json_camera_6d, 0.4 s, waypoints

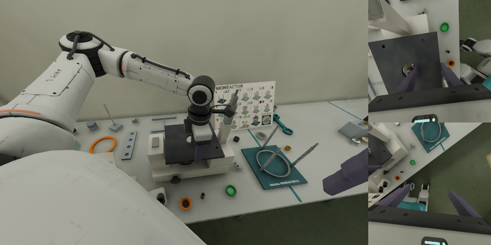R 288 124 160, 0 74 67, 81 39 -44, 128. L 46 112 482, 0 74 67, 13 66 -74, 72. Base. Head 36 42. Camera 1360, 0 -74 -67
{"right": {"position": [0.288, 0.124, 0.160], "rotation": [0.589, -0.542, 0.600, 0.808, 0.395, -0.437], "gripper": 0.128}, "left": {"position": [0.046, 0.112, 0.482], "rotation": [0.991, -0.091, 0.093, 0.130, 0.665, -0.736], "gripper": 0.072}, "base": [0.000, 0.000, 0.000], "head": [0.630, 0.734]}

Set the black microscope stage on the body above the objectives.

{"right": {"position": [0.287, 0.125, 0.160], "rotation": [0.589, -0.542, 0.599, 0.808, 0.395, -0.436], "gripper": 0.128}, "left": {"position": [0.046, 0.116, 0.486], "rotation": [0.992, -0.088, 0.095, 0.130, 0.682, -0.719], "gripper": 0.062}, "base": [0.000, 0.000, 0.000], "head": [0.629, 0.734]}
